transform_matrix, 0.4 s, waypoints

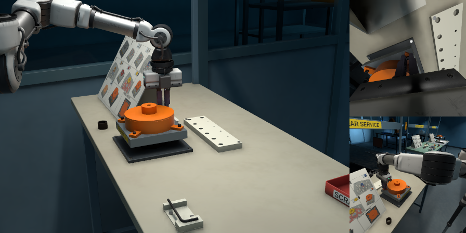R 701 210 85, 0 0 -100, 98 -17 0, 8. Base. Camera 263 -946 490, 36 87 -33, 92 -39 -3
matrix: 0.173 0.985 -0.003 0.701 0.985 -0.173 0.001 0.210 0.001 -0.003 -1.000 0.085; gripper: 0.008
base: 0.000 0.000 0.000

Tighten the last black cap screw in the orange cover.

matrix: 0.864 0.503 -0.002 0.700 0.503 -0.864 0.002 0.210 -0.001 -0.003 -1.000 0.085; gripper: 0.000
